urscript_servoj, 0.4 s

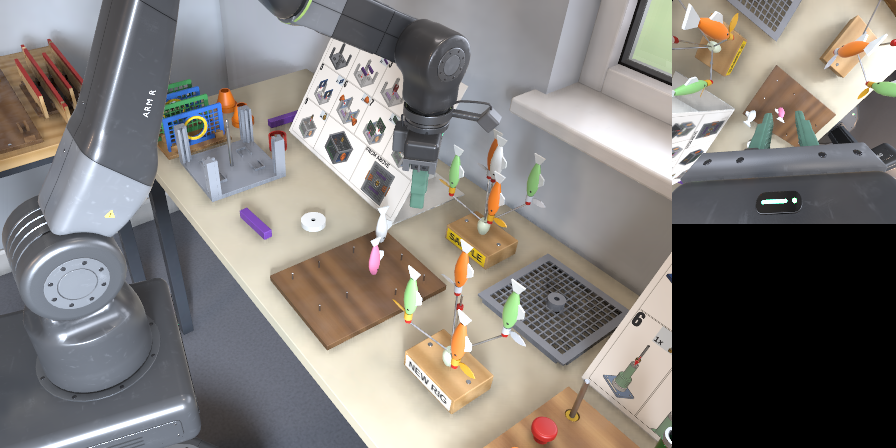R joints -12 36 83 -1 61 47, 566 41 984, 0 -1 -100, -57 -82 1, 32. Torso joints 468. Base. Camera 168 -626 1548, 28 72 -64, 93 -36 1
servoj([-0.2130, 0.6252, 1.4539, -0.0089, 1.0611, 0.8208])
rq_move(181)
set_torso([0.468])
set_base([0.000, 0.000, 0.0000])

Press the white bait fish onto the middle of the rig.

servoj([-0.3056, 0.6749, 1.4427, 0.0016, 1.0280, 0.6083])
